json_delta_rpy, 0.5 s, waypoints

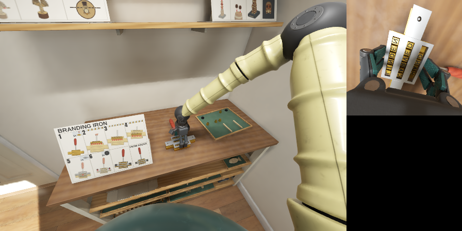R 627 -7 43, 2 1 -100, 93 37 2, 90. Base. Camera 135 6 662, 77 6 -64, 7 -100 0

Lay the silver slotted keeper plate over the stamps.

{"arm": {"position": {"x": 0.0, "y": -0.3, "z": -12.5}, "rotation": {"roll": 0.0, "pitch": 0.0, "yaw": 0.2}, "grip": 0.68}, "base": {"forward": -0.1, "left": 0.0, "turn_left": 0.0}}
